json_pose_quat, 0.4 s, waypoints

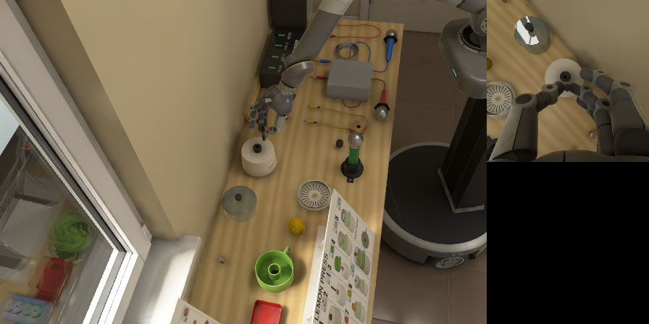R 773 31 191, 50 18 -85, 45 -89 7, 7, tips 0 -18 176, 30 29 178, 0 12 179, -30 29 178. Base. Camera 795 1153 1595, 4 -57 -82, -99 9 -11
{"arm": {"position": [0.773, 0.031, 0.191], "rotation": [0.030, -0.933, -0.232, -0.274], "gripper": 0.007, "thumb": [0.000, -0.018, 0.176], "index": [0.030, 0.029, 0.178], "middle": [0.000, 0.012, 0.179], "ring": [-0.030, 0.029, 0.178]}, "base": [0.000, 0.000, 0.000]}

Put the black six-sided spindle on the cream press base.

{"arm": {"position": [0.792, 0.039, 0.189], "rotation": [0.031, -0.932, -0.236, -0.274], "gripper": 0.000, "thumb": [0.000, -0.010, 0.173], "middle": [0.000, -0.002, 0.173], "ring": [-0.030, 0.030, 0.178]}}
